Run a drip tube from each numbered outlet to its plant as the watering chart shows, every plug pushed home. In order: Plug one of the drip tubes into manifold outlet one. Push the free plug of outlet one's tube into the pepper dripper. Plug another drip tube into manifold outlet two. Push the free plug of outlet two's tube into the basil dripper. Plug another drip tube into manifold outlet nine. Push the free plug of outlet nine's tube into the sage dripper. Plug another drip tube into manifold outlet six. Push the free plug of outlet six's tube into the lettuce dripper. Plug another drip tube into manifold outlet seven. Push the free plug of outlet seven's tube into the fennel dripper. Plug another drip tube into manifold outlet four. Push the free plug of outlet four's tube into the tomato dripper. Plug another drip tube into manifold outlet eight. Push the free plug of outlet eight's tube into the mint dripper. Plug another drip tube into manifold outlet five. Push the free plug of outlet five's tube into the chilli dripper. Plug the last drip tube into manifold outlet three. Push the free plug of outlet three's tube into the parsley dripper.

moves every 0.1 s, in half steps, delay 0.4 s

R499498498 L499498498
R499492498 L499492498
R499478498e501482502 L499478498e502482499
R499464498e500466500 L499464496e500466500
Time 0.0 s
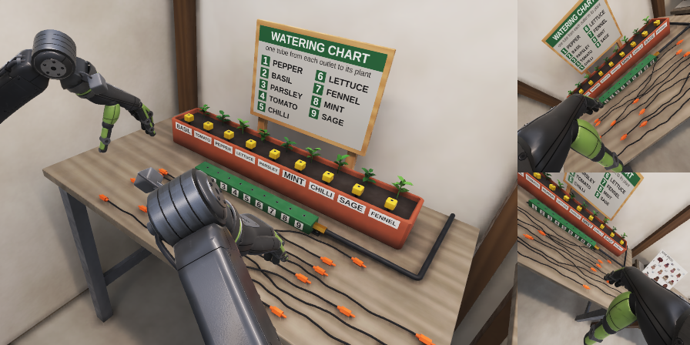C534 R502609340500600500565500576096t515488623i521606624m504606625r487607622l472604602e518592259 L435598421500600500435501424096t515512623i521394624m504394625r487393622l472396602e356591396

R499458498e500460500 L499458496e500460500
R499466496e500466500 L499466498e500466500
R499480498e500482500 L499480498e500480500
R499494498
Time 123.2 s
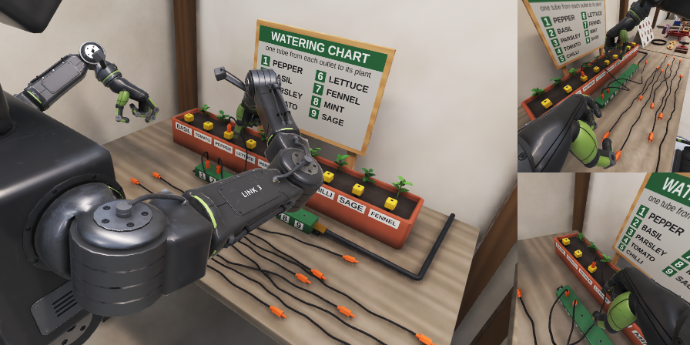C534 R496616471472596503519502598023t515521624i515573625m506543574r490540566l478540559e522586372 L421619479513586450407493464026t516482607i516424608m506456574r490460566l479461559e351608442

hold
hold
Rt500499500i500501500
Rt500492502i500509502
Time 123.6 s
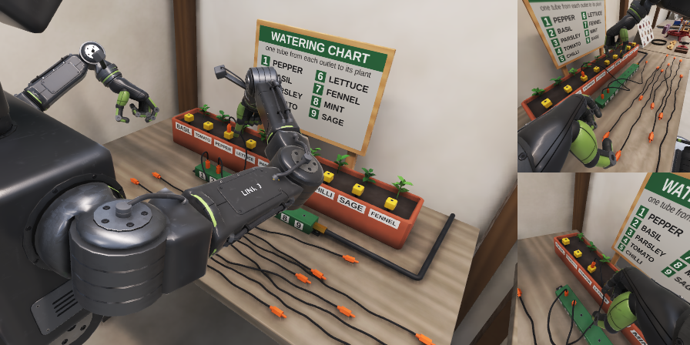C534 R496616471472596503519502598023t515521624i515573625m506543574r490540566l478540559e522585372 L421619479513586450407493464026t516482607i516424608m506456574r490460566l479461559e351608442

Rt500481502i500521501
Rt500473500i500527499
Rt500475497i500523496
hold
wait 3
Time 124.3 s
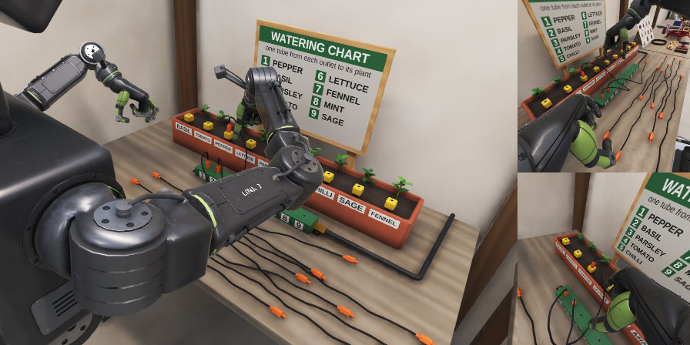C534 R496616471472596503519502598057t515499626i515597626m506543574r490540566l478540559e522586372 L421619479513586450407493464026t516482607i516424608m506456574r490460566l479461559e351608442

hold
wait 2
Lt501501501i500499502
Lt501505509i498492511
Lt503516516i498481517
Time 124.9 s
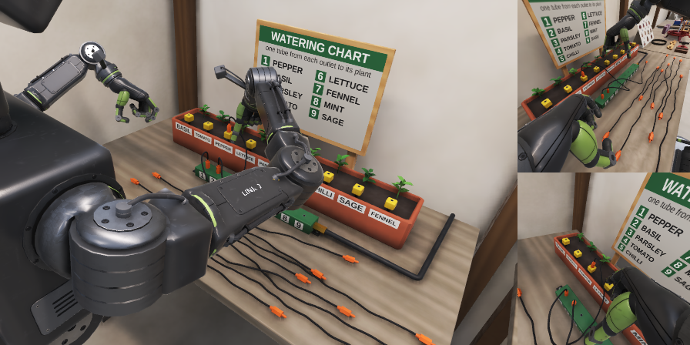C534 R496616471472596503519502598070t515488623i515601625m506543574r490540566l478540559e522586372 L421619479513586450407493464026t516482607i516424608m506456574r490460566l479461559e351608442

Lt499525515i499475513
Lt498524508i501480505
Lt499515501i501489499
Lt499507499
Lt499503499
Li500498499
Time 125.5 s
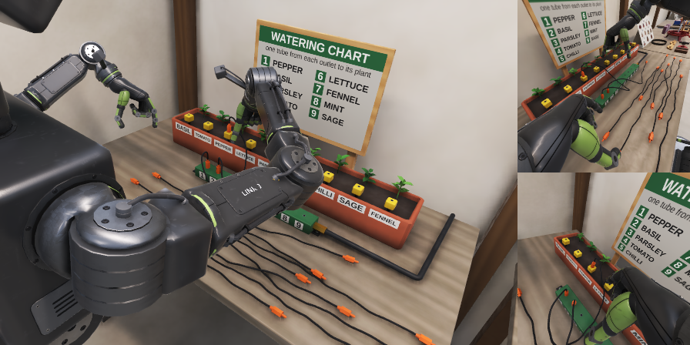C534 R496616471472596503519502598070t515488623i515601625m506543574r490540566l478540559e522586372 L421619479513586450407493464063t517505624i514398624m506456574r490460566l479461559e351608442

hold
hold
hold
R503498492 L502496495502500499500t500497501i500501500
R519500478499502498500 L513492489505502492500t500483501i500511500
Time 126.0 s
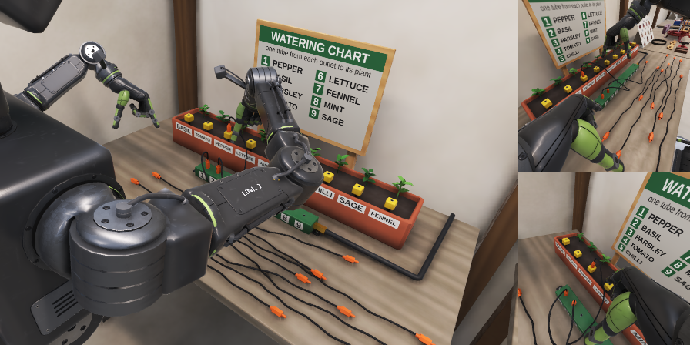C534 R496616471472596503519502598070t515488623i515601625m506543574r490540566l478540559e522586372 L421619479513586450407493464070t515513623i515399625m506456574r490460566l479461559e351608442

R537500458499502496500 L523486482509502484500
R555500438496504495500 L535480474514504475500t500487500
R567500424495506493500 L541476469516504470500t500488500i500508499
R571500419495506493500e552500435 L545474467517506467500t500486500i500512500
R571500419493504494500e547494434 L545474467517506467500t500486500i500513500
R572502420493504492500 L545476467519506467500t500494500i500508500
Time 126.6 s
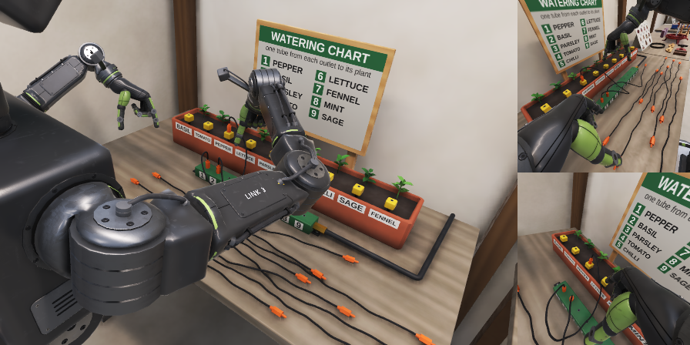C534 R502616465474596503521503598070t515488623i515601625m506543574r490540566l478540559e529587366 L425617477520587454406503465049t515497624i515410626m506456574r490460566l479461559e350611440

R574502420493506492500 L546478469519504465500t500497500m500500499r500500499
R574504420493506494500 L546478469517504466500i500504500m500500501r499500500
R574506420493506494500 L545478467517506467500t500498500m500500501r499500500
R572510420495506491500 L547478467519506467500t500499500i500502500m500500501r500500501
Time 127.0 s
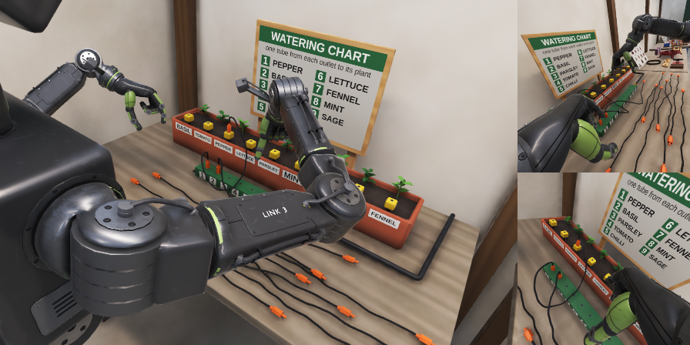C534 R518616448479598500525506597070t515488623i515601625m506543574r490540566l478540559e540587350 L436612471539585465409530472029t515483624i515422625m506456574r490460566l479461559e351618435

R572514420495506491500e521494423 L546478469517506467500t500493499i500507499m500500498r500500499l500499499
R572516420493506492500 L540480471514506471500t500498500i500502500m500500499r501500500l501500500
R572516420493506494500 L534482476514504475500t500493499i501508499m500500498r500500498l501500499
R570518421493504494500 L522490485509502484500t500502501i500498501m500500501r500500501l500500501
